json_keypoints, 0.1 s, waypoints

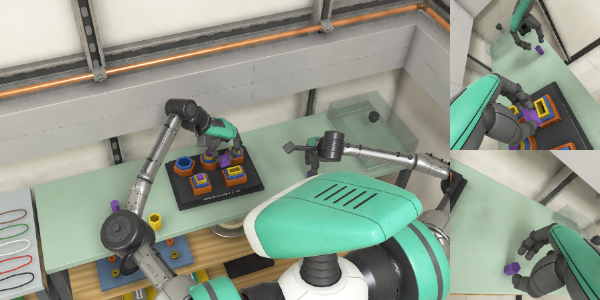R 513 -227 880, 0 0 -100, 93 -37 0, 30, tips 15 24 125, 24 69 125, 6 69 125, -10 40 66, -21 39 59. L 589 8 939, -1 -1 -100, -2 100 -1, 18, tips 15 -30 124, 24 -61 125, 5 -66 125, -10 -43 56, -22 -42 51. Base. Camera -303 346 1975, 64 -24 -73, -36 -93 0
{"right": {"points": [512.0, -226.6, 1000.2, 489.1, -217.2, 880.2, 535.9, -235.9, 880.3], "thumb": [15.0, 24.0, 124.7], "index": [24.0, 69.3, 125.1], "middle": [6.2, 69.5, 125.1], "ring": [-9.6, 40.1, 65.8], "little": [-20.9, 39.5, 59.5]}, "left": {"points": [590.2, 9.0, 1059.3, 588.3, 26.8, 939.1, 588.9, -11.5, 939.5], "thumb": [14.9, -29.9, 124.1], "index": [23.6, -60.5, 124.6], "middle": [5.5, -66.0, 125.4], "ring": [-9.9, -42.8, 55.7], "little": [-21.9, -41.7, 51.0]}, "base": [0.0, 0.0, 0.000]}

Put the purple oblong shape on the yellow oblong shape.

{"right": {"points": [511.5, -226.8, 999.6, 488.3, -216.9, 879.6, 535.8, -235.2, 879.6], "thumb": [15.1, 24.0, 124.7], "index": [24.0, 69.4, 125.1], "middle": [6.2, 69.9, 125.0], "ring": [-9.7, 40.2, 65.5], "little": [-21.4, 39.4, 58.9]}, "left": {"points": [586.6, -8.2, 1055.9, 585.3, 2.1, 935.8, 584.0, -20.9, 936.1], "thumb": [13.9, -45.9, 119.1], "index": [22.6, -56.6, 123.6], "middle": [5.5, -53.1, 120.4], "ring": [-10.0, -42.3, 55.9], "little": [-21.2, -41.0, 50.9]}, "base": [-0.2, 0.3, 0.000]}
